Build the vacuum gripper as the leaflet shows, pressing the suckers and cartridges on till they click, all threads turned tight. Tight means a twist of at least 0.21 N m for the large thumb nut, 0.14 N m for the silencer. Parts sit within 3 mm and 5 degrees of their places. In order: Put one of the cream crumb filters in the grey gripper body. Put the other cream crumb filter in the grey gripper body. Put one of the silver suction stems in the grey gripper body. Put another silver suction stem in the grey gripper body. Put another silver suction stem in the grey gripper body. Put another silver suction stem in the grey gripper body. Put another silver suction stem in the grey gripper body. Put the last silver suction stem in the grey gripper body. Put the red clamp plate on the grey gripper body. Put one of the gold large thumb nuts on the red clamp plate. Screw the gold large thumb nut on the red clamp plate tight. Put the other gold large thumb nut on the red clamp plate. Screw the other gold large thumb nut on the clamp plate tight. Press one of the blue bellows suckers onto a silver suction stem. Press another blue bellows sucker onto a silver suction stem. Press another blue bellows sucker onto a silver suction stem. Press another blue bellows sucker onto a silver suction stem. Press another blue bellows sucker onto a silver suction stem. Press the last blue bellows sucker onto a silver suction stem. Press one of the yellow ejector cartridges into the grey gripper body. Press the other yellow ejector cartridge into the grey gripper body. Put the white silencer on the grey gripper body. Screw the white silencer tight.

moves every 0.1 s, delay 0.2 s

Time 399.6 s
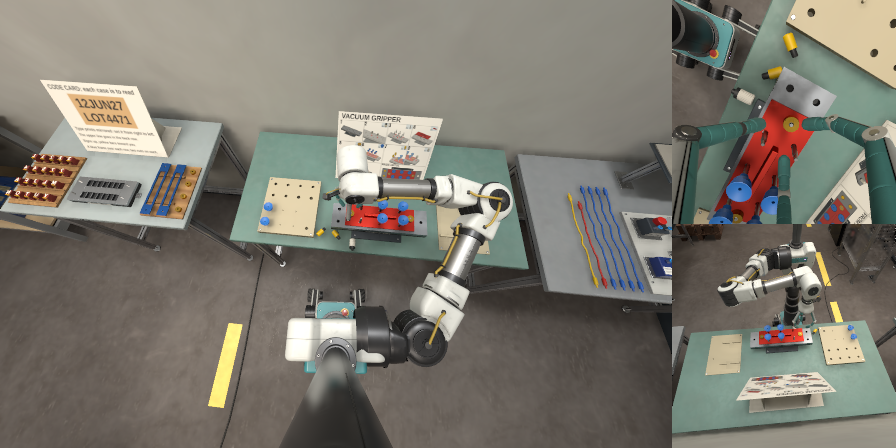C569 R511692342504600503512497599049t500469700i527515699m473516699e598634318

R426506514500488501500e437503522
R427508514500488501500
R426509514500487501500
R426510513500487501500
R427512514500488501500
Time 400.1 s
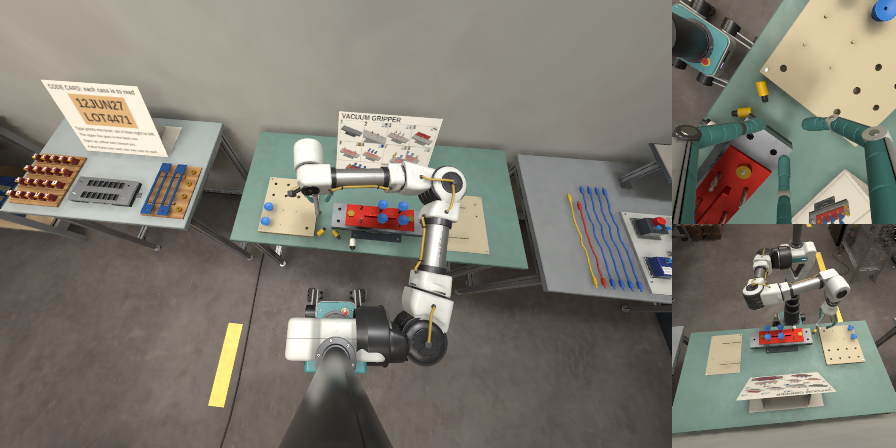C569 R482695348503600502494499600049t500469700i527515699m473516699e572633329

R427514514500488502500
R428516514500488502500
R428518513500488502500e431510494
R430521513500488501500
R433525512500489501500
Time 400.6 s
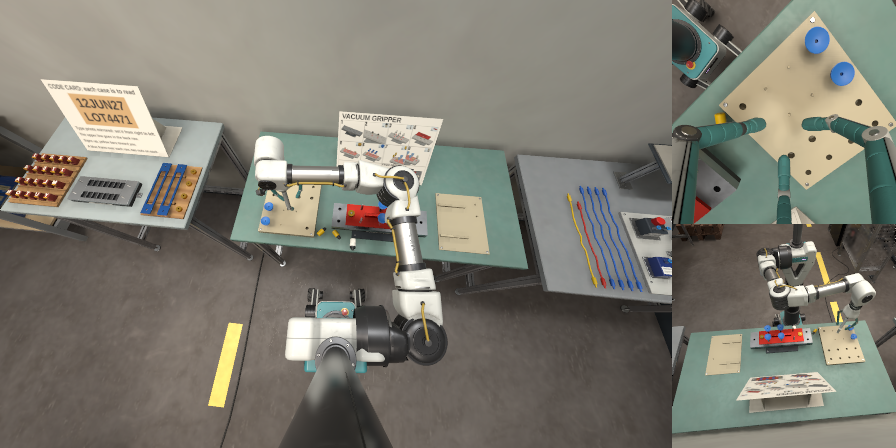C569 R453701355501600500477500597049t500469700i527515699m473516699e543637332

R440530511500490501500
R452531509501492501500
R468530505501494501500
R483522503
R493513501
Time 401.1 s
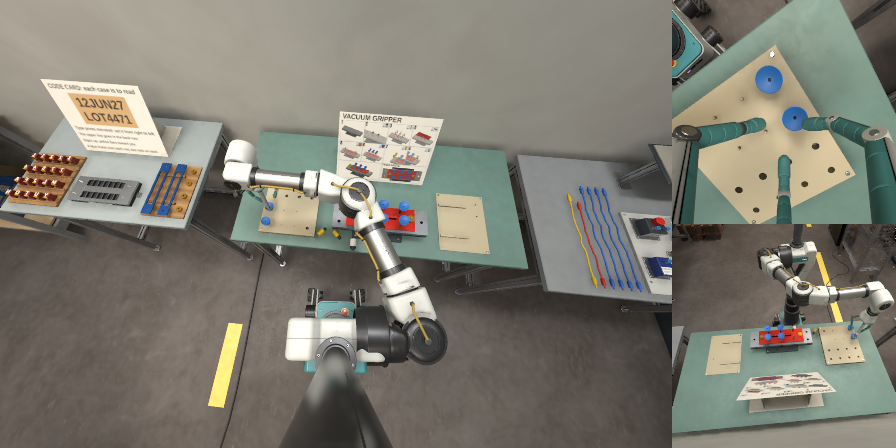C569 R429712359501600499464501593049t500469700i527516699m473516699e516643326

hold
hold
hold
hold
hold
hold
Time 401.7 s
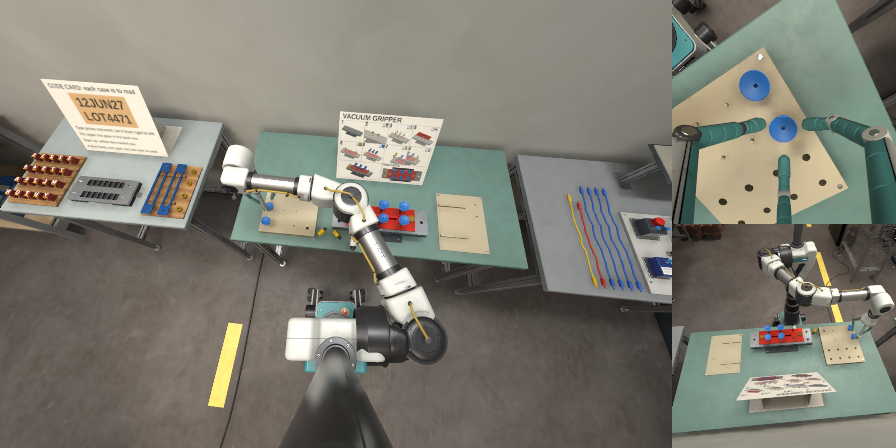C569 R426717360500600500462500592049t500469700i527516699m473516699e511647324

R502499498
hold
hold
hold
hold
R500504499
